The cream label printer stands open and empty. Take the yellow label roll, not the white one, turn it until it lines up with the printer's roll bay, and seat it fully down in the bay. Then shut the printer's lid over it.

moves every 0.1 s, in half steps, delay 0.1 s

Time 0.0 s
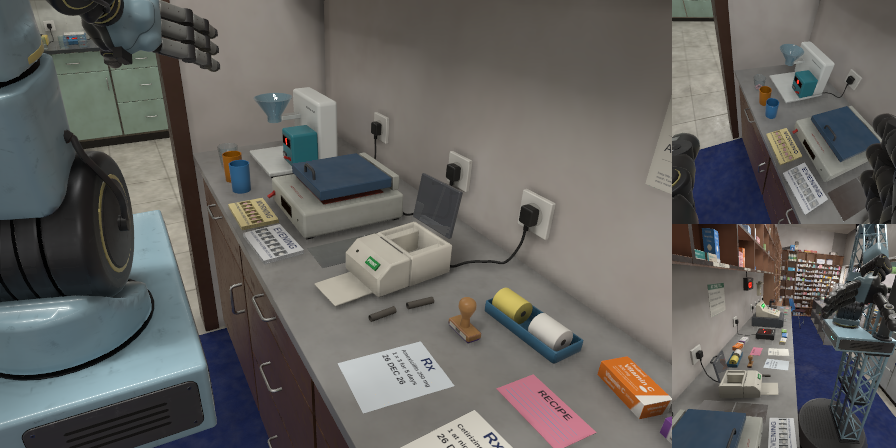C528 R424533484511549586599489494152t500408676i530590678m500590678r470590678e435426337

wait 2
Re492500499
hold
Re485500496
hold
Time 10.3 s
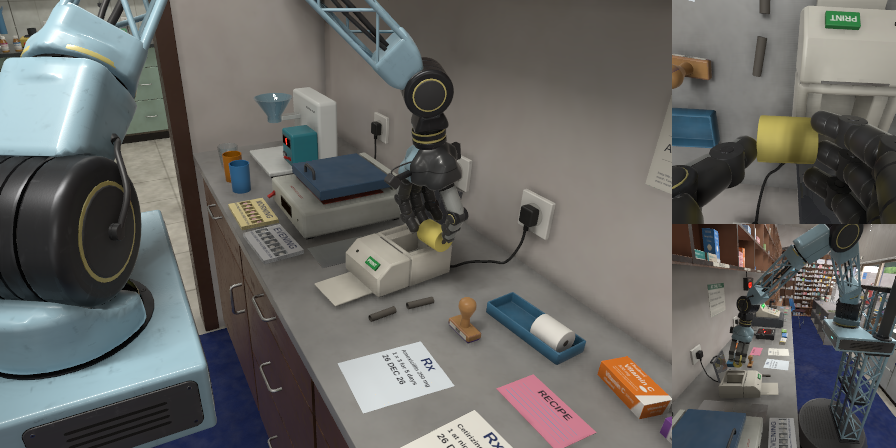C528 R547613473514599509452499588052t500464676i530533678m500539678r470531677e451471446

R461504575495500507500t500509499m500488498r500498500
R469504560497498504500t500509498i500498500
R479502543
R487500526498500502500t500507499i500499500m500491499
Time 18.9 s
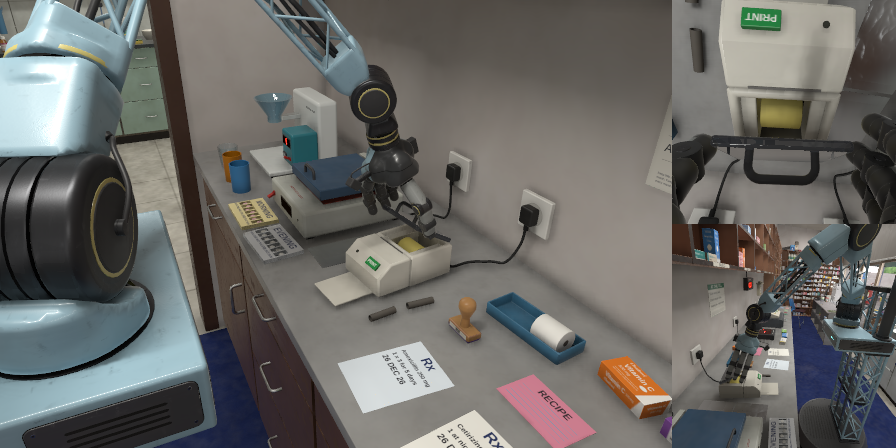C528 R537615484528594518450498587120t500427677i530580678m500570680r470581679e441468444

Rt500513503
Rt500513503
Rt500513502
hold
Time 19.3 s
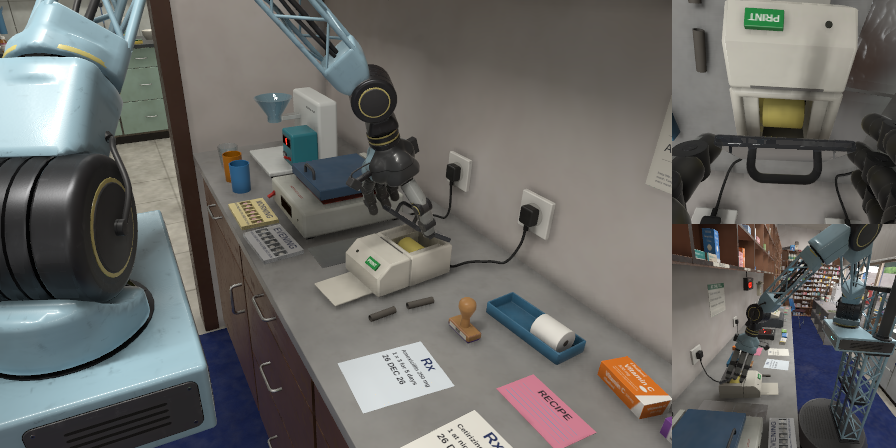C528 R537615484528594517451499587119t500429678i530580678m500572680r470581679e440468445

Rm500492501
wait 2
R494508501
R490518497500500504500
R487530496499500504500
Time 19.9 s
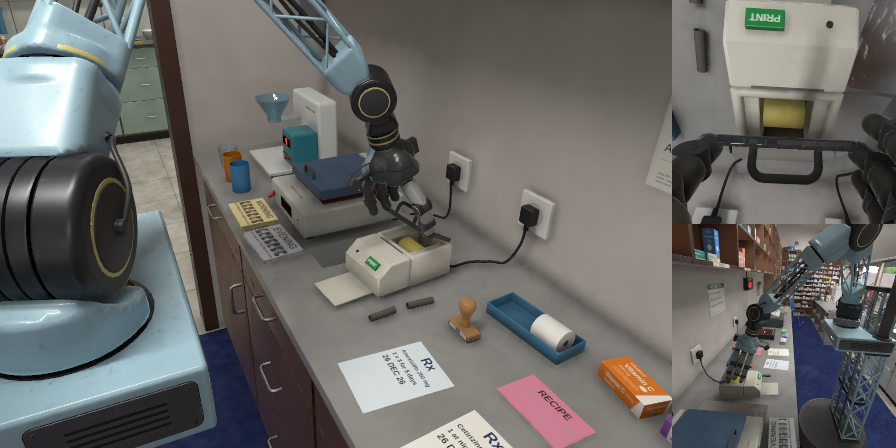C528 R537616484528594517451499587119t500430678i530580678m500572680r470581679e441469445

R487538496499500504500
R490540497500498504500
R492534499500498504500
R494522501
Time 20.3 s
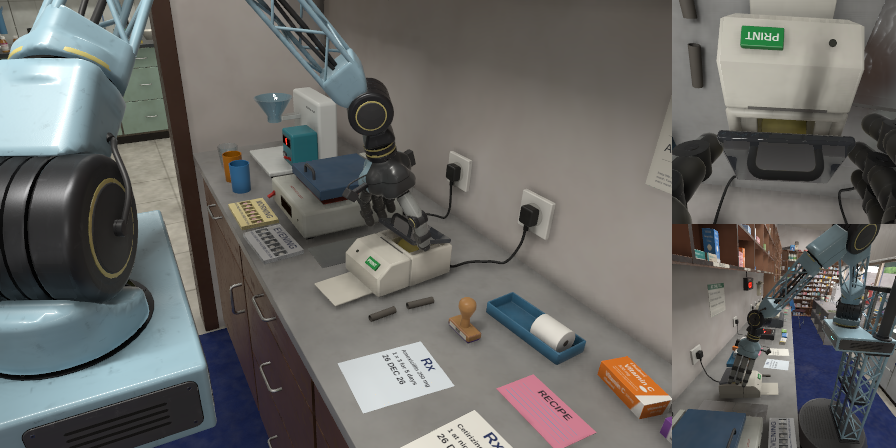C528 R535623483526595516451499587119t500430678i530580678m500572680r470581679e444472447

R496514502500500502500
R496508502
R496506502
hold
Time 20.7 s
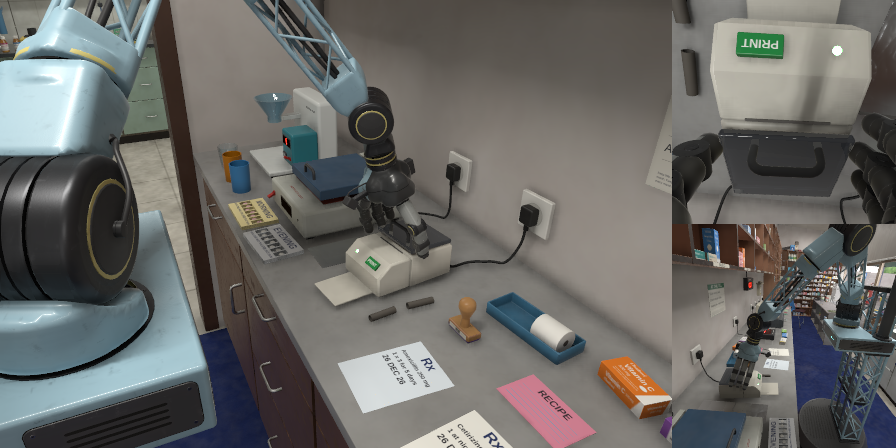C528 R535625482526595515451499587119t500430678i530580678m500572680r470581679e445473448

hold
R498502502
hold
R496502502
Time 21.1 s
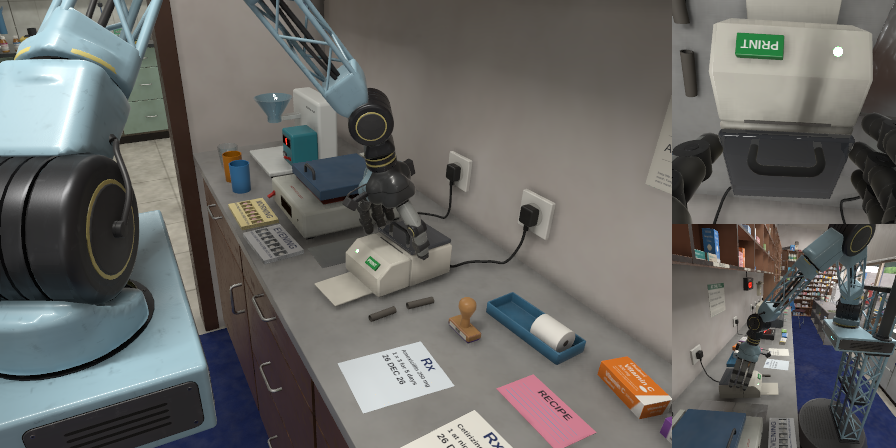C528 R535626482525595515451499587119t500430678i530580678m500572680r470581679e445473448

R496502502
hold
hold
R496504502
hold
hold
R497504504
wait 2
R496504502t500506501m500496501
Rt500501500m500500501
Rt500499500i500501500m500501500r500501500
